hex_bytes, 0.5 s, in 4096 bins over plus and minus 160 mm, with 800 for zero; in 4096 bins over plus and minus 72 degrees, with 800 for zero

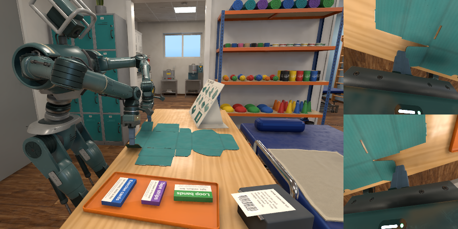R -173 329 809, -1 98 -20, -10 -20 -98, 0. L -137 331 1172, 2 98 20, -10 20 -97, 0. Base. Camera 386, 0 25 97, 100 1 0

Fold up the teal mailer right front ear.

80486C9E29187FE808FF37FF79A9DD6E87FE7FEFFF800800800
